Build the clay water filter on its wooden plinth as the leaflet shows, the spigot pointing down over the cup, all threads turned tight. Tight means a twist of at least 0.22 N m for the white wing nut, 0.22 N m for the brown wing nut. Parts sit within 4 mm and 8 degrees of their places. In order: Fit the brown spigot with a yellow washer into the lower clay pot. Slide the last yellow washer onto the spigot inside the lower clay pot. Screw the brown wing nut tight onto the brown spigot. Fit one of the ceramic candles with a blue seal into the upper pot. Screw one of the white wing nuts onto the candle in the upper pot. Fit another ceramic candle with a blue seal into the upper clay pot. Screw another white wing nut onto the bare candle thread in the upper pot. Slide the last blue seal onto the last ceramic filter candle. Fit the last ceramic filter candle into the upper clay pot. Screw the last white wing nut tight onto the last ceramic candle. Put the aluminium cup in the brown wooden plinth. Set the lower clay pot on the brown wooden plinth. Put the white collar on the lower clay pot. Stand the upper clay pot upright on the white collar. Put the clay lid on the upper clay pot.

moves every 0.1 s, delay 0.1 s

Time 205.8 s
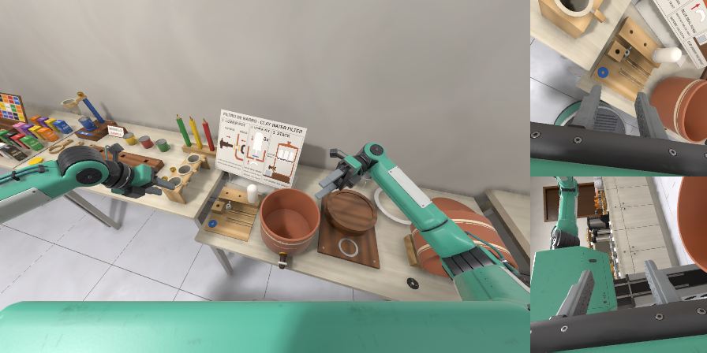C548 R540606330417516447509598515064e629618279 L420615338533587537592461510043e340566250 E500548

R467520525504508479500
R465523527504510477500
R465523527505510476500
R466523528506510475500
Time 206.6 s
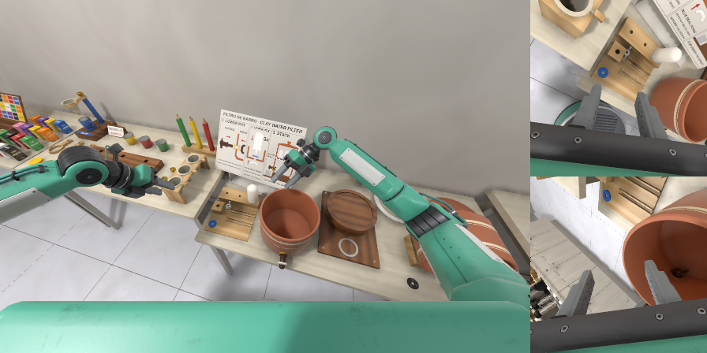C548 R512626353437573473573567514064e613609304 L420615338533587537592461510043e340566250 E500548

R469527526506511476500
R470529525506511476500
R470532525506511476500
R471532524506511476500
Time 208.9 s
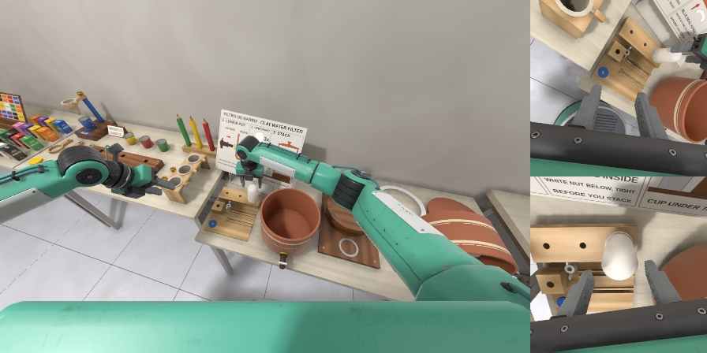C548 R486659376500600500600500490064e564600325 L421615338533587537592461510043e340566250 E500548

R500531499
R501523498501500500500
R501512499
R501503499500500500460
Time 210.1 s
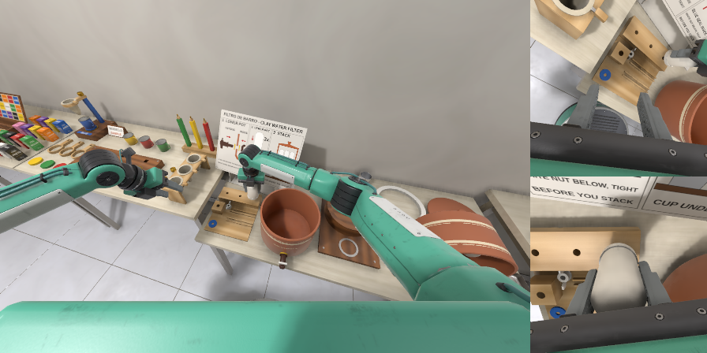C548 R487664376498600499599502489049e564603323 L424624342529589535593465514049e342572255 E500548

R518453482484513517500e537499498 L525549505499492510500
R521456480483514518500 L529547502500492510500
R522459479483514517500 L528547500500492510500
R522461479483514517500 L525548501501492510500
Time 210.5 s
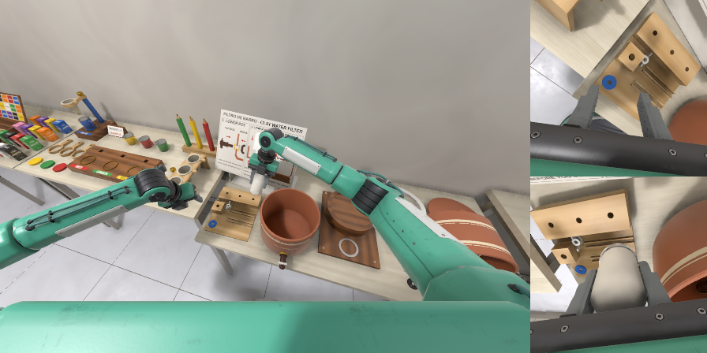C548 R493647369475595482594519470049e579603322 L433643344514592535594476524049e351589269 E500548

R521462480483514518500 L518551503501491510500e531538523
R522464480483514518500 L510551506501491510500e529532518
R522465481482514518500 L502547507501492511500
R522467481482514518500 L498539505502494511500
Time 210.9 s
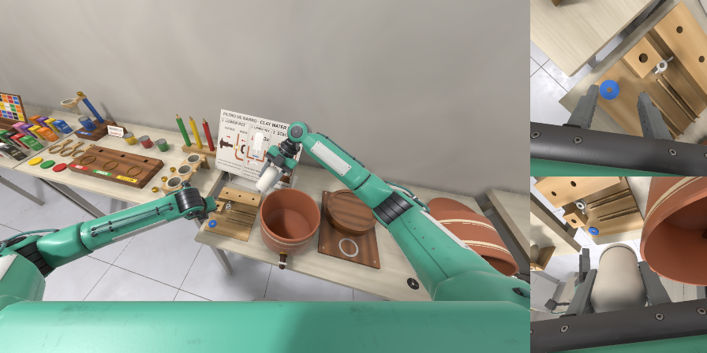C548 R503629360444576468576531443049e594609314 L440668347494593537592492538049e363606279 E500548

R521469482483514518500 L498528502502496508500
R521471483484513518500 L499518500
R521474483483513518500 L499509499
R521478484483514518500 L500503499500500501500
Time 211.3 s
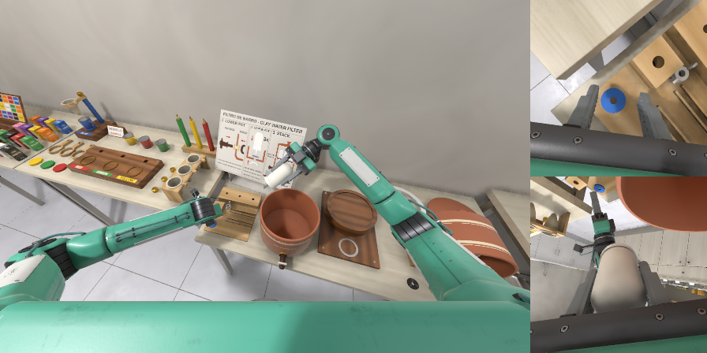C548 R511617353420550466553532422049e606616302 L439679348483591538591499542049e370613281 E500548

R522481485483514517500
R522482486483514517500
R522482486483513518500
R522483486484513518500e516516458
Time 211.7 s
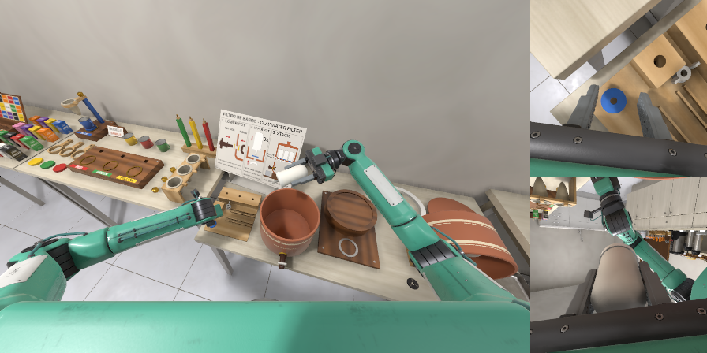C548 R521609348405519476528520406049e615625286 L439680349482591538591500542049e370614281 E500548

R522482487485513517500
R521481488486512515500
R518482490488510513500
R514485492490508510500
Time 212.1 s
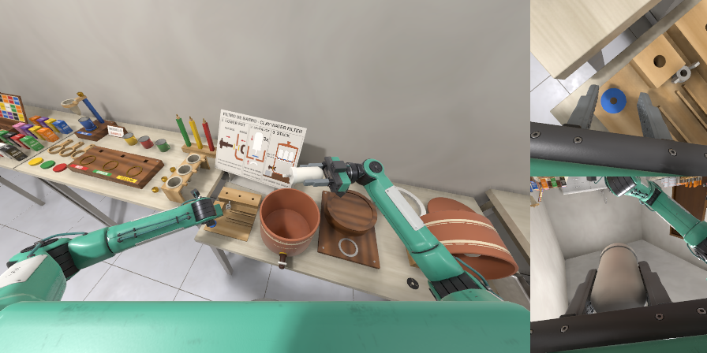C548 R530601343401493493507503400049e622631268 L439679349482591538591500542049e370614281 E500548

R507491495495504506500
R502496498
hold
R499499499500500500500
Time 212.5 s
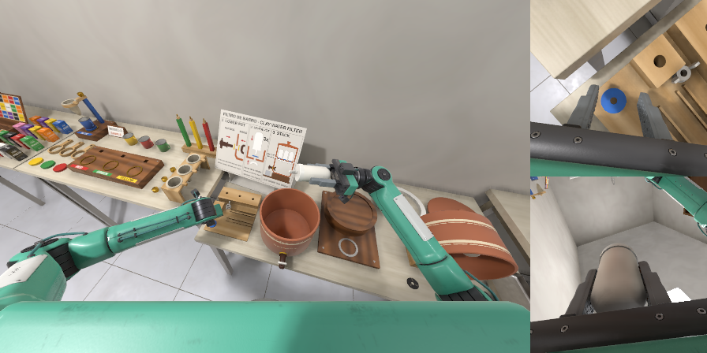C548 R533598342401485499501496400049e623632260 L439679349482591538591500542049e370614281 E500548

hold
hold
hold
R499499499 L499499499
hold
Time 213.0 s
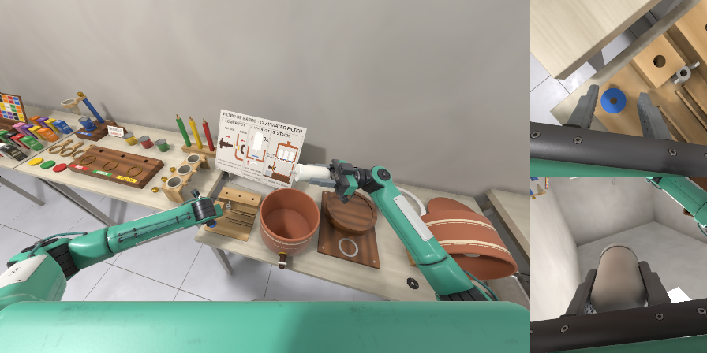C548 R533598341401485499501496400049e623632260 L439679349482591538591500542049e370614281 E500548

R499498499
hold
hold
hold
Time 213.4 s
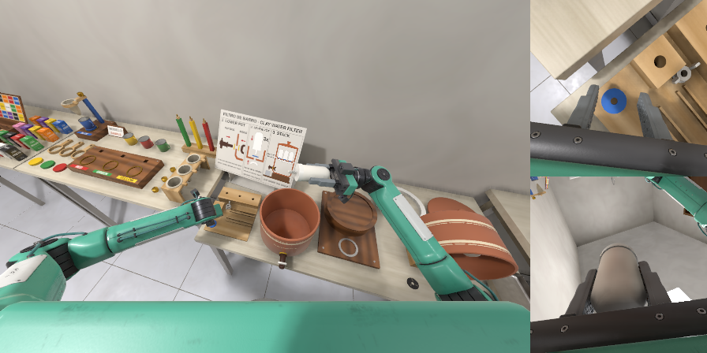C548 R533598342401485499501496400049e623632260 L439679349482591538591500542049e370614281 E500548

L499508497
L499517495501501500500
L500519495e502504498
L500515498
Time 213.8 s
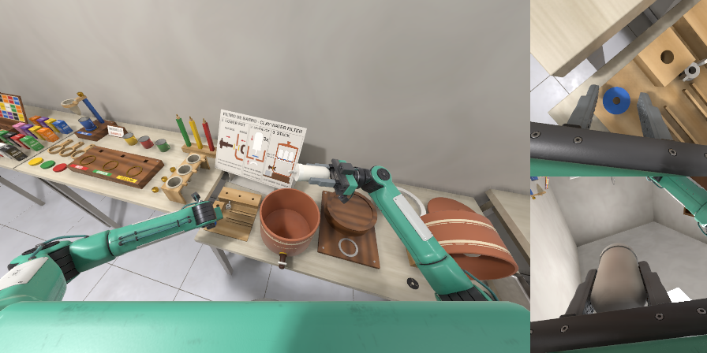C548 R533598342401485499501496400049e623632260 L439683348483591538591500542049e370615280 E500548

L500509499
L500503499500499500496
hold
L500499499500500500496
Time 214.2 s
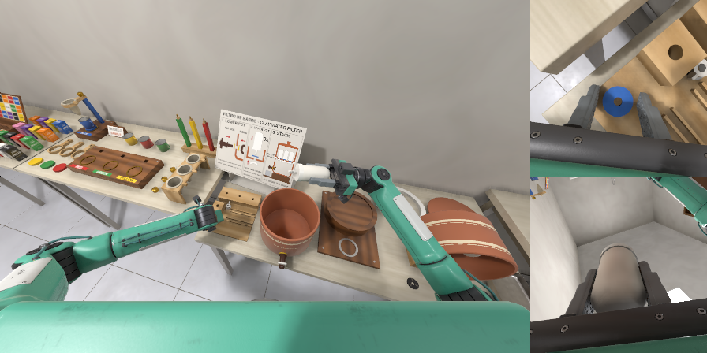C548 R533598342401485499501496400049e623632260 L439688347482591538591500542045e371616280 E500548

L499499499500500500496
hold
L500499499500500500496
hold
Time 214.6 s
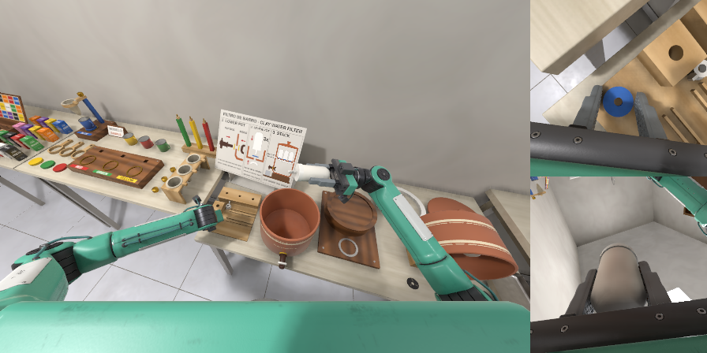C548 R533598342401485499501496400049e623632260 L439688347482591538591500542038e371616280 E500548

L500499499500500500496
hold
L500499499500500500496
L500496499
L500482499500500499506
L502466499500499497500
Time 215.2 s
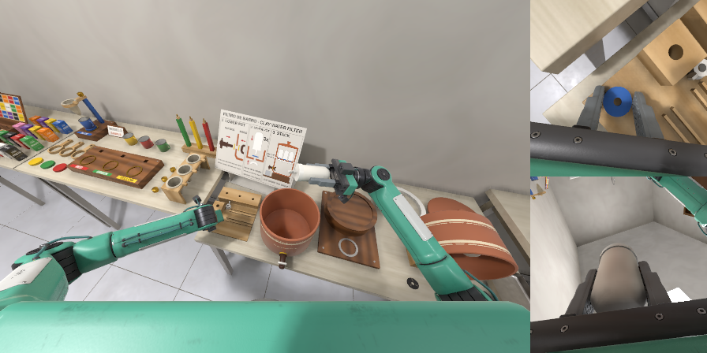C548 R533598342401485499501496400049e623632260 L439687347482591538591500542036e371616280 E500548

L513456498498497490500
L524451497495494483500e495488507
L533452496493493479500e499491509
L538452496493492477500e502495508
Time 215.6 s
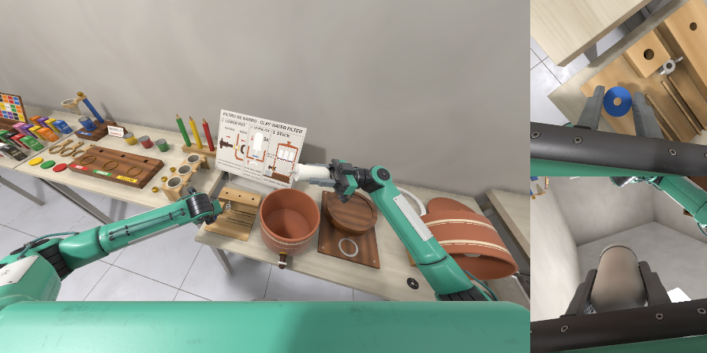C548 R533598342401485499501496400049e623632261 L444670347493594535588489546035e368611281 E500548

L540454496493492477500e505499508
L540454495493492477500e507501508
L539453496493492477500e508502508
L539451496493492477500e509503509
